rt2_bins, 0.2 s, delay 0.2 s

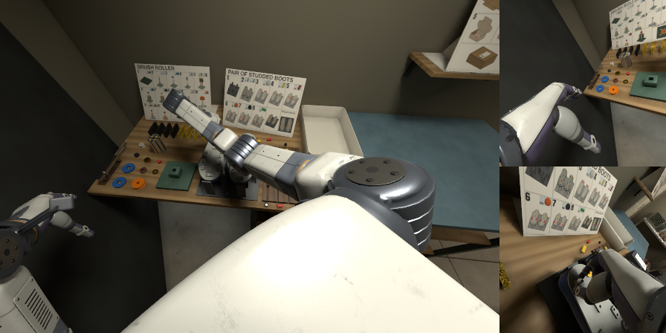R 659 -286 132, 0 0 -100, -27 -96 0, 7, tips 15 31 124, 16 60 125, 6 45 63, -10 43 56, -22 42 51. L 497 198 253, 18 -9 -98, -98 -8 -18, 96, tips 15 12 123, 21 -106 124, 4 -106 125, -13 -107 122, -28 -104 102. Base. Head -40 54. Camera 106 -46 670, 45 -37 -81, -64 -77 0

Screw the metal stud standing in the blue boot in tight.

0 128 127 128 128 128 202 230 128 129 128 128 129 128 128 127 130 128 127 130 127 128 130 128 128 128 128 128 128 0 128 128 128 128 128 128 128 128 128 128 128 128 128 128 128 128 128 128 128 128
